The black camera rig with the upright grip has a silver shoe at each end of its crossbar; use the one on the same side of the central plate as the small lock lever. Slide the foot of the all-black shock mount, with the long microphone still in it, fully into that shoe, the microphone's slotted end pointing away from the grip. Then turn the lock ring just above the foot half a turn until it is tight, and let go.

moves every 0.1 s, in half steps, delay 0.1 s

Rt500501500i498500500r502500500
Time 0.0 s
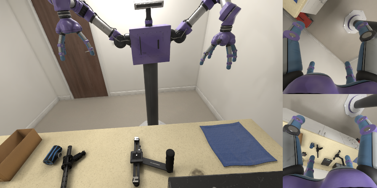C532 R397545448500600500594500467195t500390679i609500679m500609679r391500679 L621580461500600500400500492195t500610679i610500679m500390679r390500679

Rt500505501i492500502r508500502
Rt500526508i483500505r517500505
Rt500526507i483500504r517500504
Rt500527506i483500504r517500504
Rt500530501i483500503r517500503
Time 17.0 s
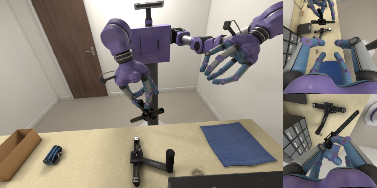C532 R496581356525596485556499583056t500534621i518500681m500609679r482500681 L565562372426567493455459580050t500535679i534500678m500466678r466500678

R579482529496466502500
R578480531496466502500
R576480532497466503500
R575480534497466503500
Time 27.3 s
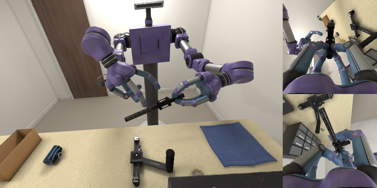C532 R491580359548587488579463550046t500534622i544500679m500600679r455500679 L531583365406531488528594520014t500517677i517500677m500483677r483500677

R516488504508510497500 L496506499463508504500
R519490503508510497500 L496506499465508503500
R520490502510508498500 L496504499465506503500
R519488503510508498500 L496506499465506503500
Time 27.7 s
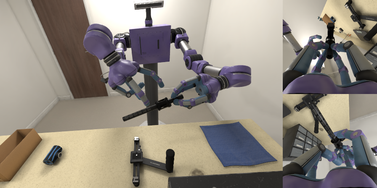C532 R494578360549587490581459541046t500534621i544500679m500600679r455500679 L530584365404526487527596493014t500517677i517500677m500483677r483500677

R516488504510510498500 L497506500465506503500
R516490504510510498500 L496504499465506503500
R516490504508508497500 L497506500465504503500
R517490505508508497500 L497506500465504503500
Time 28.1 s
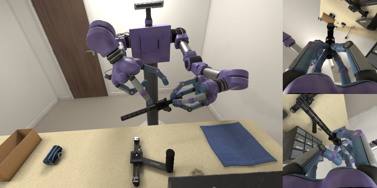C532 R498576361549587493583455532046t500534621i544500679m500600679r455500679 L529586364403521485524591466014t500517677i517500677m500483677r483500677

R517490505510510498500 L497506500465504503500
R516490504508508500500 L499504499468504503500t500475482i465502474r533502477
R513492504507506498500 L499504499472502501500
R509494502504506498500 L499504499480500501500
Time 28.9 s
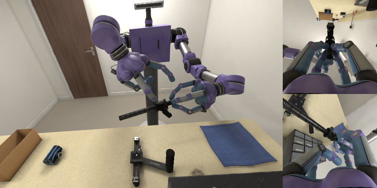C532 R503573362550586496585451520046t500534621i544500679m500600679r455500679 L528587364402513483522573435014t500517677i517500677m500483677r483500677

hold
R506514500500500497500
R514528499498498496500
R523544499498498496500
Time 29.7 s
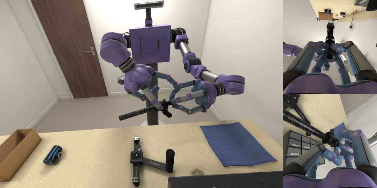C532 R510585362553584496583448521046t500534621i544500679m500600679r455500679 L528587364402513483522573435014t500517677i517500677m500483677r483500677

R511518500
R506508500499500499500
hold
hold
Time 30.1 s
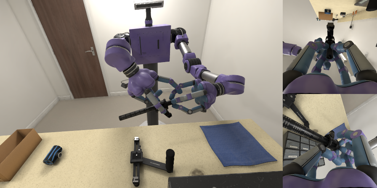C532 R512588362554584496583448521046t500534622i544500679m500600679r455500679 L528587364402513483522573435014t500517677i517500677m500483677r483500677

hold
Ri493500501m500493500r507500501
Rm500483503
Ri493500501m500483502r507500501
Ri493500501m500483502r507500501
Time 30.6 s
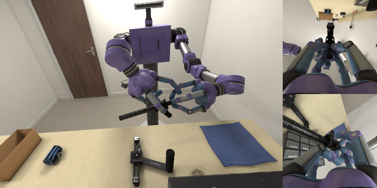C532 R512588362554584496583448521039t500534622i540500680m500592680r460500680 L528587364402513483522573435014t500517677i517500677m500483677r483500677

Ri493500501m500483501r507500501
Ri493500501m500483500r507500501
Ri493500500m500483499r507500500
Ri493500500m501485499r507500500
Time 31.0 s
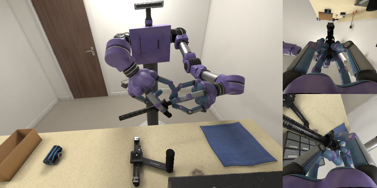C532 R512588362554584496583448521019t500534621i532500681m499573682r467500681 L528587364402513483522573435014t500517677i517500677m500483677r483500677

Ri493500500m501487498r507500500
Ri493499500m501489498r507500500
Ri493500500m501490498r507500500
Ri492500499r507500500
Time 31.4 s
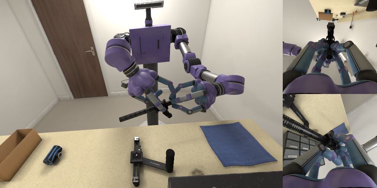C532 R512588362554584496583448521009t500534622i529500683m498563680r472500683 L528587364402514482522573435014t500517677i517500677m501483678r483500677

Ri490500498r510500498 Lt500481488i472502482m500526483r525502484
Rm502493499 Lt500493496i490501495m500510495r509501495
Lt500501500i501500500m500499500r499500500
Lt500503500i503500500m500497500r497500500
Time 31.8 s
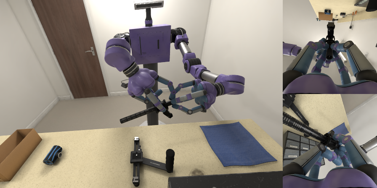C532 R512588361554584496583448521008t500534621i528499685m498561680r472499685 L528587364403514482522573435015t500517677i518500678m501482678r483500678

Lt500504500i504500500m500495500r496500500
Lt500514501i513500500m498486500r486500500
Lt500514501i514500500m497484500r485500500
Lt500508501i509500501m496485500r490500501
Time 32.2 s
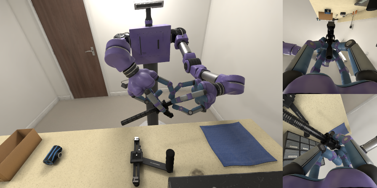C532 R512588362554584496583448521004t500534622i529499686m499558679r473499685 L528587364402513483521573435029t500524677i524500678m503476678r477500678

Lt500502501r497500501
Lm500500501
Lm501504501
hold
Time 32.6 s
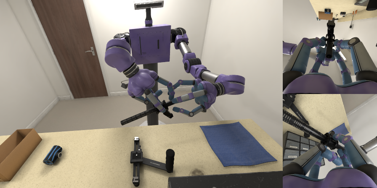C532 R512588362554584496583448521001t500534621i529499686m500555679r473499685 L528587364402513483521573435051t500533679i533500679m499462678r467500679

Lm500503500
hold
hold
L510498501
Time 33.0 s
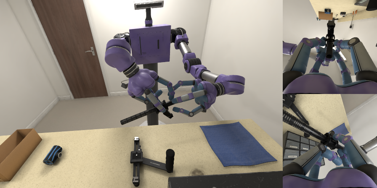C532 R512588362554584496583448521001t500534621i529499686m500555679r473499685 L528587364402513483521573435047t500533679i533500679m500466679r467500679

L523496502
R499502499500500503500 L541496505
R497508500500500506500 L553494508499500499500
R494520500499502510500 L564492507497498497500
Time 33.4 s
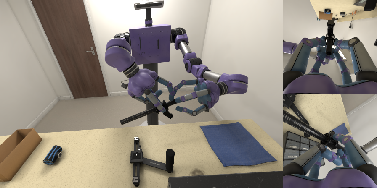C532 R512589361553585496583449521001t500534622i529499686m500555679r473499685 L533586365402513482521573435046t500533679i533500679m500467679r467500679

R489534500499504516500 L570492507497496497500
R482544499500504524500 L571494506498494496500
R477552501498506531500 L568492503497494494500
R472556504497508535500 L565492500494494495500
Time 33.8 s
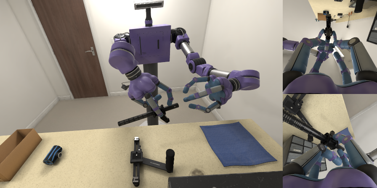C532 R509595361543590494589459520001t500534621i529499686m500555679r473499685 L547585366403515479525572435046t500533679i533500679m500467679r467500679

R468554503496508537500 L562492500493492493500
R466548504496508537500 L561492502494492492500
R465542506496508537500 L562492503494492492500
R465536508496510537500 L561494505495492493500
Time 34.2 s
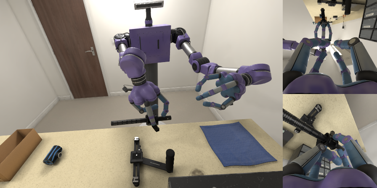C532 R502607362519598490597483515001t500534622i529499686m500555679r473499685 L561583366406519473533567433046t500533679i533500679m500467679r467500679

R465532508494510536500 L557494506495492493500
R471528508496508531500 L548492507495494493500
R475528507497506524500 L538492506497496494500
R485526505498504517500 L524496503497496497500
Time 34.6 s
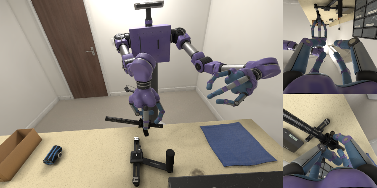C532 R494615363494599487599507509001t500534621i529500686m500555679r473500685 L573582367408523467540563433046t500533679i533500679m500467679r467500679

R490524505499502510500 L514498502499498499500
R496516502
R497512500
R500506500
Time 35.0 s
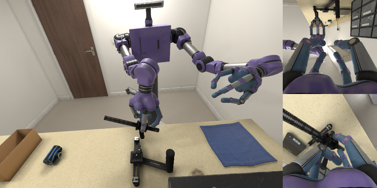C532 R491620364486598486599515507001t500534622i529500686m500555679r473500685 L577582368409524466542562433046t500533679i533500679m500467679r467500679

hold
hold
hold
hold
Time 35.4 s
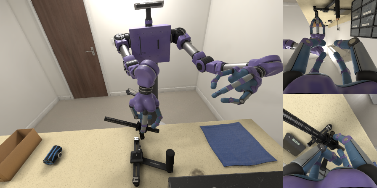C532 R491621364486598486599515507001t500534621i529500686m500555679r473500685 L577582368409524466542562433046t500533679i533500679m500467679r467500679

hold
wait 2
R500498500
hold
hold
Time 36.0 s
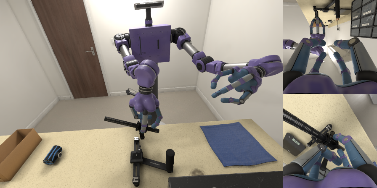C532 R491620364486598486599515507001t500534621i529500686m500555679r473500685 L577582368409524466542562433046t500533679i533500679m500467679r467500679

hold
R500498500500504503500
R499500499499510504500
R499500499499514507500
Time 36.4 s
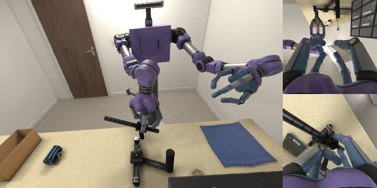C532 R491620364484598486599517504001t500534622i529500686m500555679r473500685 L577582368409524466542562433046t500533679i533500679m500467679r467500679

R497502500499514507500
R494500500500512506500
R494500500500508503500
R493498499
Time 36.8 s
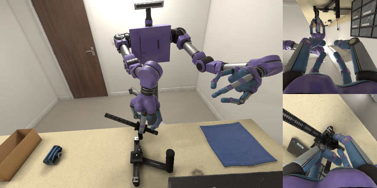C532 R489621364479597488598521495001t500534621i529500686m500555679r473500685 L577582368409524466542562433046t500533679i533500679m500467679r467500679

R494502500
hold
R497502500
hold
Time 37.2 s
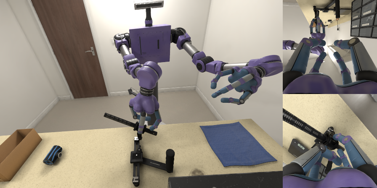C532 R489621364479597488598521494001t500534621i529500686m500555679r473500685 L577582368409524466542562433046t500533679i533500679m500467679r467500679

hold
R500498497
Rm500499499
R499498499
R499498499500498503500
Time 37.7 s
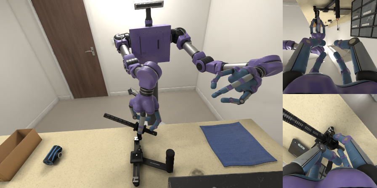C532 R488621363479597487598521494001t500534622i529500686m500555679r473500685 L577582368409524466542562433046t500533679i533500679m500467679r467500679

R499500499500496503500
R500500503499496501500
R499500504499494501500
R497500503500494503500
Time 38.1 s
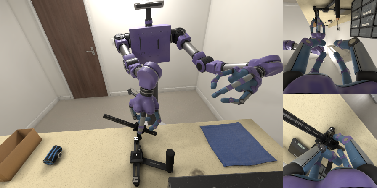C532 R488621363478597487598522496001t500534621i529500686m500554678r473500685 L577582368409524466542562433046t500533679i533500679m500467679r467500679

R499498501501494501500
R499498501
R499498501500498500500
hold
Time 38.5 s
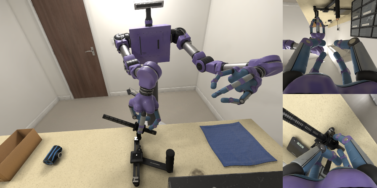C532 R488621364478597486597523500001t500534622i529500686m500554678r473500685 L577582368409524466542562433046t500533679i533500679m500467679r467500679

hold
hold
R500498500499498501500
R497500500500496503500
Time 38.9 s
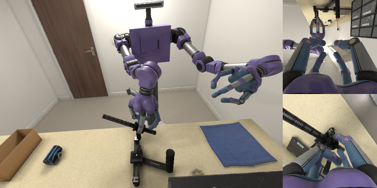C532 R488621364478596486597523501001t500534621i529500686m500554678r473500685 L577582368409524466542562433046t500533679i533500679m500467679r467500679

R493500502500494503500
R490498502
R490498502500498500500
R492498500
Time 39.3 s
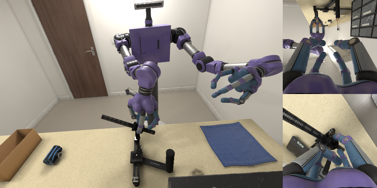C532 R486621364477596485597524504001t500534621i529500686m500554678r473500685 L577582368409524466542562433046t500533679i533500679m500467679r467500679

R492500500
R492500500
R493500499
R494500500
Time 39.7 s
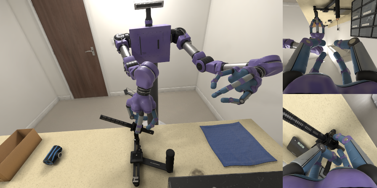C532 R484621364477596485597524504001t500534622i529500686m500554678r473500685 L577582368409524466542562433046t500533679i533500679m500467679r467500679

hold
R497500500
hold
hold
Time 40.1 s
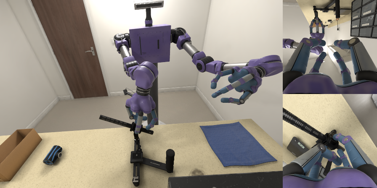C532 R484621364477596485597524504001t500534621i529500686m500555678r473500685 L577582368409524466542562433046t500533679i533500679m500467679r467500679

hold
hold
Ri507500500m500516502r493500500
hold
Ri507499500m500516501r493500500
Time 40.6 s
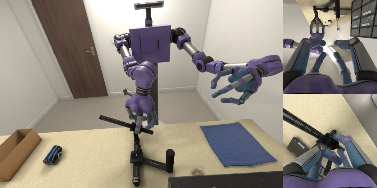C532 R484621364477596485597524504004t500534622i529500686m500558679r472500685 L577582368409524466542562433046t500533679i533500679m500467679r467500679

Ri507499500m500517500r493500500
Ri507500499m500517499r493500499
Ri507500499m500517498r493500499
Ri507500499m500517498r493500499
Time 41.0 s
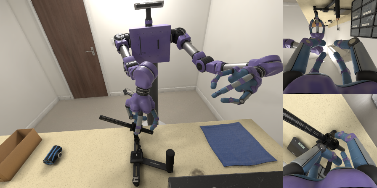C532 R484621364477596485597524504027t500534621i538500685m500581680r463500684 L577582368409524466542562433046t500533679i533500679m500467679r467500679

Ri504500499m500517497r493500499
Ri500500498m500516496r493500499
Ri498500497m500516495r494500498
Ri497500497m500516494r497500498
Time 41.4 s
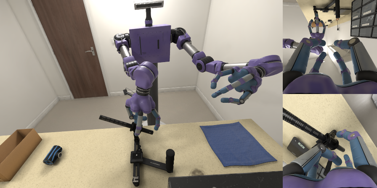C532 R484621364477596485597524504048t500534621i543500683m500601677r455500683 L577582368409524466542562433046t500533679i533500679m500467679r467500679

Ri496500497m500516493r500500497
Ri496500498m500516493r503500498
Rm500512495
Rm500508496
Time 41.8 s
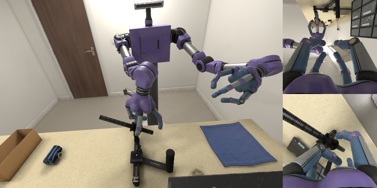C532 R484621364477596485597524504068t500534622i539500680m500621669r454500680 L577582368409524466542562433046t500533679i533500679m500467679r467500679

R500502500m500507497
Rm500506497
Rm500505498
Rm500505497
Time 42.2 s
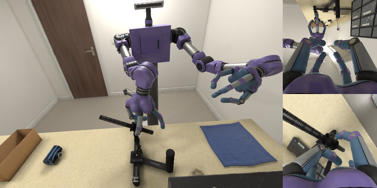C532 R484622364477596485597524504078t500534621i538500679m500632665r455500680 L577582368409524466542562433046t500533679i533500679m500467679r467500679

Rm500505497
R500494500m500505498
R500484503m500505497
R502472504500500497500m500503498
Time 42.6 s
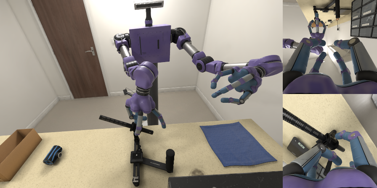C532 R484621364477596485597524504085t500534622i538500679m500638662r455500680 L577582368409524466542562433046t500533679i533500679m500467679r467500679

R502462504500500494500
R500460503502500489500
R502462504502500480500
R503468503503500473500
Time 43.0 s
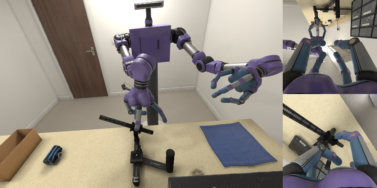C532 R484613365483598486598518504085t500534621i538500679m500639661r455500680 L577582368409524466542562433046t500533679i533500679m500467679r467500679

R503474503504498466500
R504476501506496462500
R503472503504496460500
R503464506501494460500
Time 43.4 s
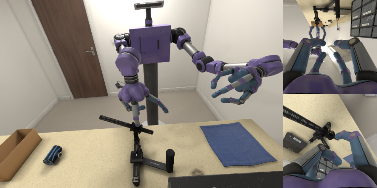C532 R486607366508599488600493506085t500534622i538500679m500639661r455500680 L577582368409524466542562433046t500533679i533500679m500467679r467500679

R502458510501492460500
R499458513503492462500
R495460514503492462500
R484474518503494462500
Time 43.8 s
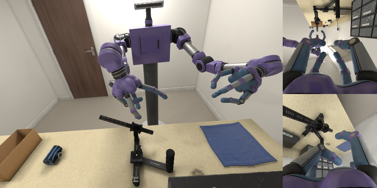C532 R487598368535593489593466511085t500534621i538500679m500639661r455500680 L577582368409524466542562433046t500533679i533500679m500467679r467500679

R467496521504498460500
R452524529504504460500
R438548535506508462500
R431562545506510462500
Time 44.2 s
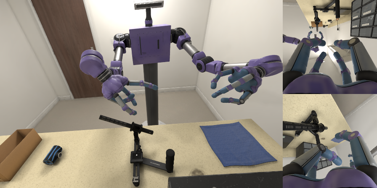C532 R481599373559580490581442510085t500534621i538500679m500639661r455500680 L577582368409524466542562433046t500533679i533500679m500467679r467500679

R426564554506510462500
R430558564506510464500
R442548569506510467500
R463542558504512469500
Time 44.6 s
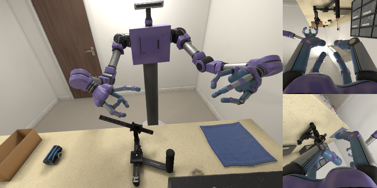C532 R467610385576564487564424502085t500534622i538500679m500639661r455500680 L577582368409524466542562433046t500533679i533500679m500467679r467500679

R485542537505516472500
R506546508505520474500
R525550479505526477500
R531556461502532480500
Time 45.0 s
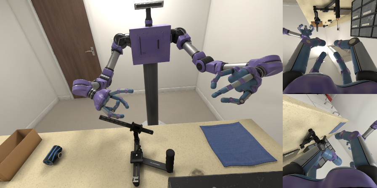C532 R465619390585549478548413493085t500534621i538500679m500639661r455500680 L577582368409524466542562433046t500533679i533500679m500467679r467500679

R529560451499534483500
R525562449498534485500
R519560450497534489500
R516558453495526493500
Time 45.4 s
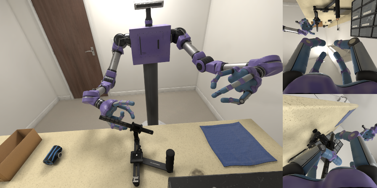C532 R471631380583538459534408483085t500534622i538500679m500639661r455500680 L577582368409524466542562433046t500533679i533500679m500467679r467500679

R518552454496512496500
R522546455497496497500
R525534458500482500500
R526520469500472500500
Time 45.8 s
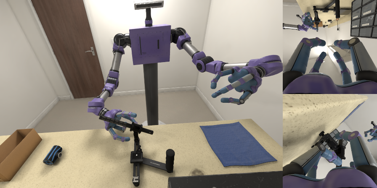C532 R475641370583534455530406483085t500534621i538500679m500639661r455500680 L577582368409524466542562433046t500533679i533500679m500467679r467500679

R522508479500470500500
R516504488500476500500
R511502494500484503500
R506502500500490503500
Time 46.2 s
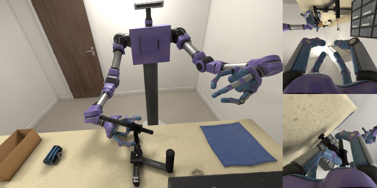C532 R480643366590533472532406490085t500534622i538500679m500639661r455500680 L577582368409524466542562433046t500533679i533500679m500467679r467500679

hold
hold
hold
hold
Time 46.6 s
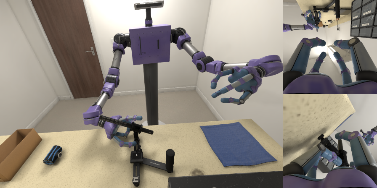C532 R480643367590534475533406491085t500534621i538500679m500639661r455500680 L577582368409524466542562433046t500533679i533500679m500467679r467500679

Ri493500501r507500501
hold
Ri493500501r507500501
Ri493500500r509500499
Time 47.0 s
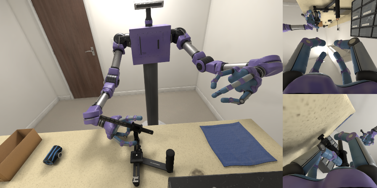C532 R480643367590534475533406491085t500534621i532500680m500639661r460500681 L577582368409524466542562433046t500533679i533500679m500467679r467500679

Ri493500500r510500498
Ri493500500r509500498
Ri493500500
Ri493500500r506499499
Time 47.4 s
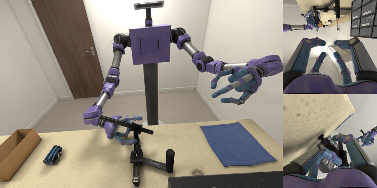C532 R480643366590534475533406491085t500534622i524500681m500639661r469500679 L577582368409524466542562433046t500533679i533500679m500467679r467500679

R500500500i493500499r509499498
Ri492500498r510499497
Ri491500497r511499496
Ri491500497
